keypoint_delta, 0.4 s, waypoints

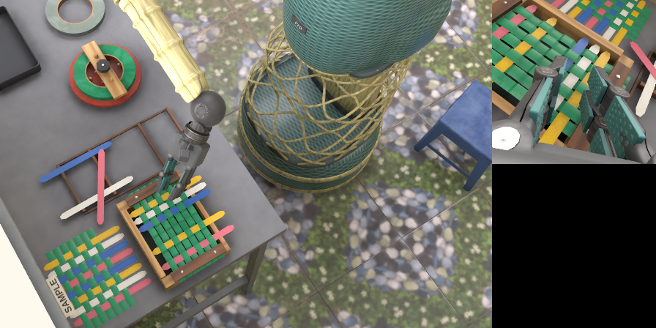R -83 1592 604, -39 67 -64, -82 7 57, 27. Base. Camera 1684, 6 92 39, 100 -7 0

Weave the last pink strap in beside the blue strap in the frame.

R332508574582497492566494451 B500500500
